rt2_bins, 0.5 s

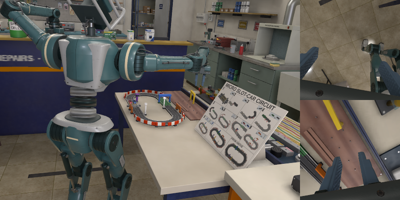R 555 -466 155, 0 0 -100, 26 -96 0, 31. L 326 445 320, 0 0 -100, 0 -100 0, 110. Base. Camera -1078 -675 581, 90 29 -33, 33 -94 6

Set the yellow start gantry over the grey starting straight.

0 129 113 119 129 128 143 184 128 128 128 128 128 128 0 128 128 128
